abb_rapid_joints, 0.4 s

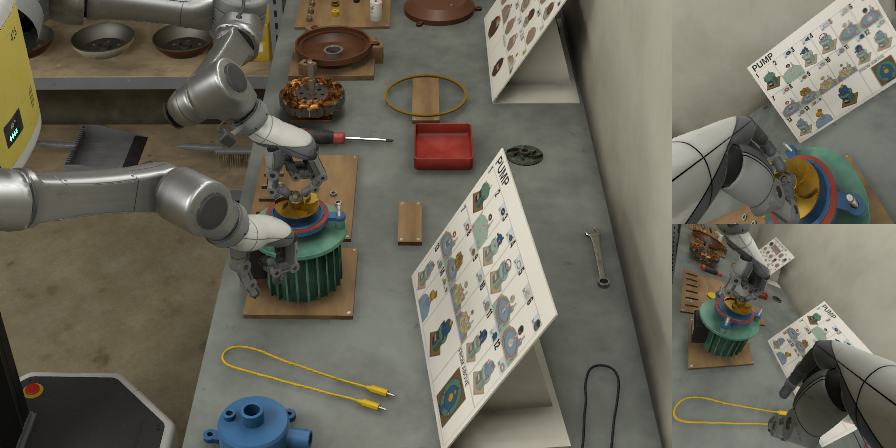R joints 94 91 -105 125 91 -30 7, 576 -327 225, 0 0 -100, 72 70 0, 13, tips 15 30 134, 16 71 135, 7 47 81, -11 43 72. L joints 74 27 -74 115 42 -102 107, 592 -49 188, -1 -2 -100, -99 -16 1, 5, tips 17 -36 122, 18 -68 124, 7 -46 79, -11 -44 71. Torso joints 723. Base. Camera 798 -1569 1246, -7 80 -59, 100 6 -4
T_ROB_R: MoveAbsJ [93.9,91.1,-105.0,124.7,91.4,-30.0,6.6], vmax, fine, tool0;
T_ROB_R: g_MoveTo 13.3;
T_ROB_R: Set_thumb [15.1,29.6,134.3];
T_ROB_R: Set_index [16.1,71.5,135.1];
T_ROB_R: Set_middle [6.8,46.8,80.7];
T_ROB_R: Set_ring [-11.0,43.2,71.5];
T_ROB_L: MoveAbsJ [74.4,26.7,-74.4,114.9,42.5,-102.3,106.9], vmax, fine, tool0;
T_ROB_L: g_MoveTo 5.3;
T_ROB_L: Set_thumb [17.2,-35.8,122.3];
T_ROB_L: Set_index [18.2,-68.1,123.9];
T_ROB_L: Set_middle [7.0,-46.5,79.2];
T_ROB_L: Set_ring [-10.8,-43.5,70.7];
Set_torso [723.2];
Set_base [0.0,0.0,0.0];

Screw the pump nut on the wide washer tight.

T_ROB_R: MoveAbsJ [94.0,91.1,-104.9,124.8,91.3,-30.0,6.8], vmax, fine, tool0;
T_ROB_R: g_MoveTo 12.9;
T_ROB_R: Set_thumb [15.4,30.1,134.4];
T_ROB_R: Set_index [15.9,71.6,135.1];
T_ROB_R: Set_middle [6.9,46.8,80.0];
T_ROB_R: Set_ring [-11.0,43.2,71.6];
T_ROB_L: MoveAbsJ [80.3,25.0,-78.9,112.5,49.3,-106.2,120.9], vmax, fine, tool0;
T_ROB_L: g_MoveTo 0.0;
T_ROB_L: Set_thumb [18.3,-41.3,122.1];
T_ROB_L: Set_index [19.2,-62.6,123.6];
T_ROB_L: Set_middle [7.0,-46.7,79.8];
T_ROB_L: Set_ring [-10.8,-43.6,71.2];
Set_base [-0.1,-0.2,0.0];
